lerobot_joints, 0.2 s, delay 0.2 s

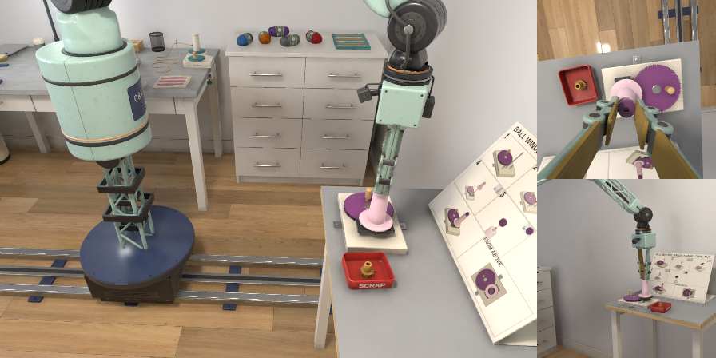R joints 30 60 71 0 49 165, 871 -482 956, 0 0 -100, 26 97 0, 28. Torso joints 255. Camera 646 -1202 1457, -4 82 -58, 100 5 0
{"j1.pos": 29.8, "j2.pos": 60.0, "j3.pos": 71.0, "j4.pos": -0.2, "j5.pos": 49.1, "j6.pos": 165.3, "grip.pos": 16, "t1.pos": 254.8}

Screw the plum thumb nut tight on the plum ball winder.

{"j1.pos": 29.8, "j2.pos": 60.0, "j3.pos": 71.0, "j4.pos": -0.2, "j5.pos": 49.1, "j6.pos": 164.3, "grip.pos": 22, "t1.pos": 254.8}
